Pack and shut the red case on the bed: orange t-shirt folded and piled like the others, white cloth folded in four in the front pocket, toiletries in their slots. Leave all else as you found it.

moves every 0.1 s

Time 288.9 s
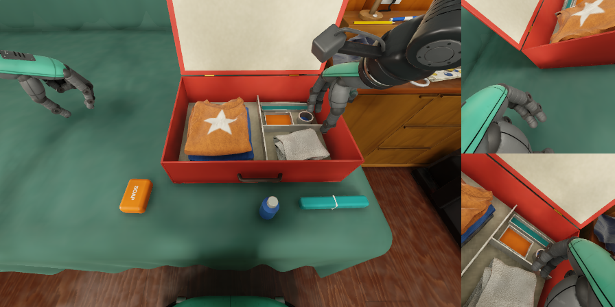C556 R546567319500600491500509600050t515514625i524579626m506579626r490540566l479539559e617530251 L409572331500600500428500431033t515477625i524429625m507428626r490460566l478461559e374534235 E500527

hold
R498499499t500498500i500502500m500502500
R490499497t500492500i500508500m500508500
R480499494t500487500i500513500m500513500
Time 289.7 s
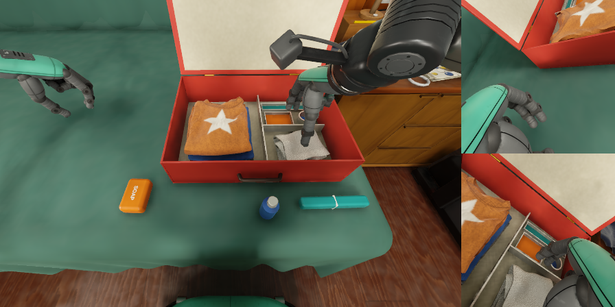C556 R532567315500600492500508600096t515491624i524602625m506602625r490540566l479539559e610530259 L409572331500600500428500431033t515477625i524429625m507428626r490460566l478461559e374534235 E500527

R464500489501500500500m500502500
R463500489
R461499488501500500500
R460499488502500500500
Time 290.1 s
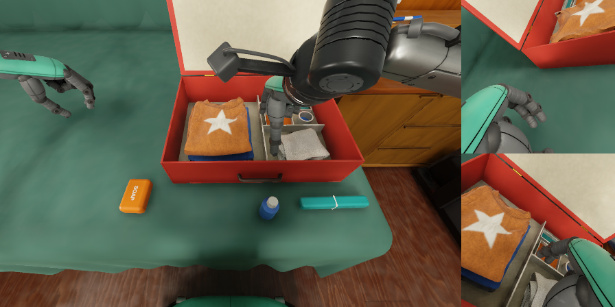C556 R517567310500600493500507600096t515490624i524604625m506605625r490540566l479539559e599531270 L409572331500600500428500431033t515477625i524429625m507428626r490460566l478461559e374534235 E500527

R459500487e465499523
R458500487501500500500e463497522
R456499486501500500500e459498521
R456500486501500500500e457500519
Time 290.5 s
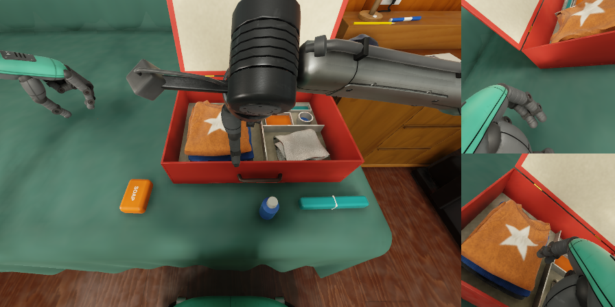C556 R499567305501600495500505600096t515490624i524604625m506605625r490540566l479539559e584531279 L409572331500600500428500431033t515477625i524429625m507428626r490460566l478461559e374534235 E500527

R454500486e454497516
R452501484502501500500e452487513
R450501483e450477510
R450503483502501501500e449478506
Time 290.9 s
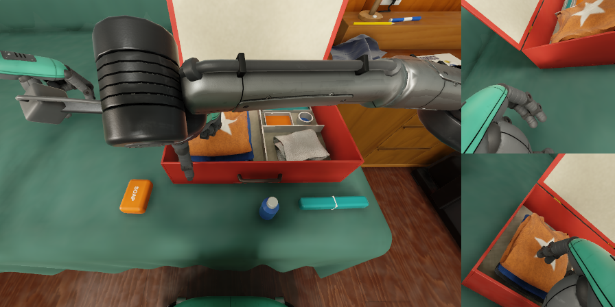C556 R482567300501600497501503600096t515490624i524604625m506604625r490540566l479539559e563526285 L409572331500600500428500431033t515477625i524429625m507428626r490460566l478461559e374534235 E500527

R452504484e450489502
R454504485501501501500e452490498
R459505486501501500500e456487495
R463506488e462491493
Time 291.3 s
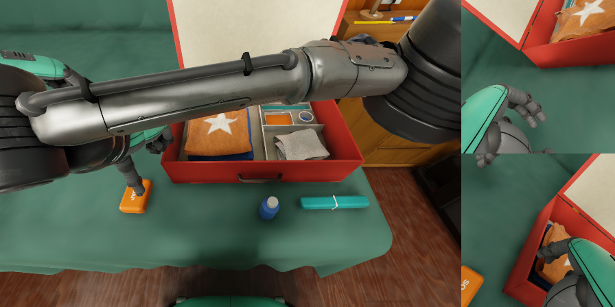C556 R460569293501600499503501600096t515490624i524604625m506604625r490540566l479539559e543520285 L409572331500600500428500431033t515477625i524429625m507428626r490460566l478461559e374534235 E500527

R469506491
R475508493
R481514494
R484521495
